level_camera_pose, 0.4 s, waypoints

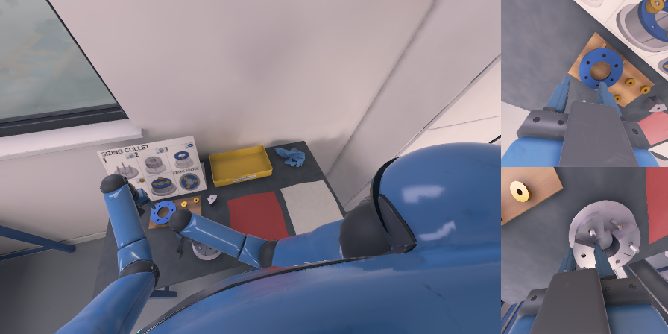R -227 808 202, 0 100 0, 100 0 -5, 37. L -463 760 310, 0 100 1, 80 0 59, 54. Base. Camera 876, 0 81 58, 100 0 0
R443702300500600500600500495037 L384690328500600501580500559054 B500500500

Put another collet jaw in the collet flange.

R443702300500600500600500495054
